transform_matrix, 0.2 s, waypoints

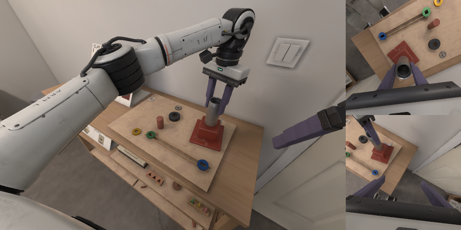R 398 -189 241, 38 7 -92, 17 -98 0, 128. L 567 20 166, 0 0 -100, 53 85 0, 48. Base. Head 21 41. Camera 149 30 464, 71 27 -65, 35 -94 0
right matrix: 0.908 0.174 0.382 0.398 0.160 -0.985 0.068 -0.189 0.388 0.000 -0.922 0.241; gripper: 0.128
left matrix: -0.847 0.531 0.001 0.567 0.531 0.847 0.000 0.020 -0.001 0.000 -1.000 0.166; gripper: 0.048
base: 0.000 0.000 0.000
head: 0.360 0.713

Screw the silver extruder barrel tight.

right matrix: 0.907 0.177 0.382 0.399 0.162 -0.984 0.071 -0.188 0.388 -0.003 -0.921 0.241
left matrix: -0.852 0.524 0.001 0.567 0.524 0.852 0.000 0.020 -0.001 0.000 -1.000 0.165; gripper: 0.061
head: 0.374 0.715
